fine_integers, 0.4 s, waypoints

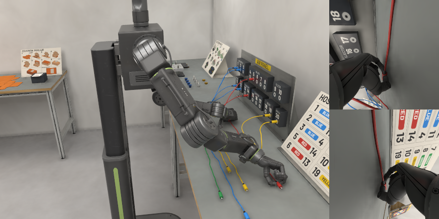R 515 -367 3, 5 -73 -68, 100 0 8, 2, tips 14 27 90, 17 48 91, 5 36 57, -9 34 52, -17 33 47. L 509 227 3, 4 74 -67, -100 -1 -7, 3, tips 14 -27 90, 17 -49 91, 6 -36 57, -8 -34 51, -17 -33 46. Base. Camera 35 -1188 687, 7 92 -38, 99 -10 -5
51479,-36667,294,17459,16843,-6793,243,1426,2709,8953,1711,4814,9116,494,3611,5693,-851,3387,5169,-1727,3266,4705,50901,22678,296,-17443,16800,6950,252,1443,-2736,8951,1687,-4854,9131,559,-3642,5678,-792,-3406,5109,-1724,-3339,4620,0,0,0

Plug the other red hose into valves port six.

50988,-36416,2938,17434,16879,-6795,0,1531,3202,8763,1639,4191,8824,594,3611,5393,-844,3379,4879,-1727,3268,4412,50363,22443,2838,-17432,16823,6992,0,1538,-3319,8676,1707,-4106,8779,560,-3746,5315,-886,-3399,4795,-1750,-3430,4298,1,4,0
